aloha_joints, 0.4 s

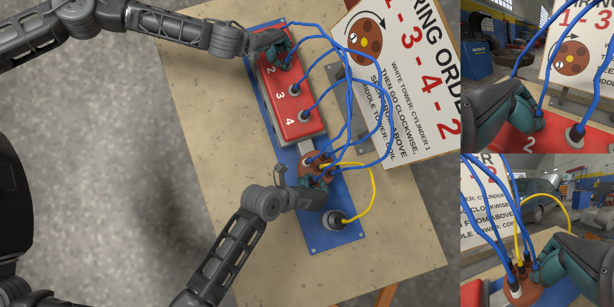R joints 92 35 -101 73 -133 50 -63, 784 -216 975, 45 40 -80, 69 -72 3, 4, tips 16 33 124, 16 59 125, 6 45 63, -10 43 56. L joints 82 21 -86 55 49 -43 97, 826 122 966, 38 -51 -78, -82 -57 -2, 6, tips 16 -32 124, 15 -62 125, 7 -45 62, -10 -43 55. Torso joints 299. Base. Camera 541 -216 1956, 5 14 -99, 95 -32 0
[1.429, 0.373, -1.500, 0.954, 0.851, -0.748, 1.701, 0.07, 0.016, -0.032, 0.124, 0.015, -0.062, 0.125, 0.007, -0.045, 0.062, -0.010, -0.043, 0.055, 1.600, 0.619, -1.766, 1.279, -2.317, 0.876, -1.093, 0.04, 0.016, 0.033, 0.124, 0.016, 0.059, 0.125, 0.006, 0.045, 0.063, -0.010, 0.043, 0.056, 0.299, 0.000, 0.000, 0.000]

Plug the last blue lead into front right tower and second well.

[1.429, 0.371, -1.499, 0.951, 0.851, -0.747, 1.699, 0.15, 0.016, -0.025, 0.124, 0.015, -0.069, 0.125, 0.007, -0.045, 0.063, -0.010, -0.043, 0.057, 1.601, 0.621, -1.766, 1.281, -2.316, 0.877, -1.095, 0.12, 0.015, 0.027, 0.124, 0.015, 0.066, 0.126, 0.006, 0.045, 0.064, -0.010, 0.043, 0.057, 0.299, 0.000, 0.000, 0.000]
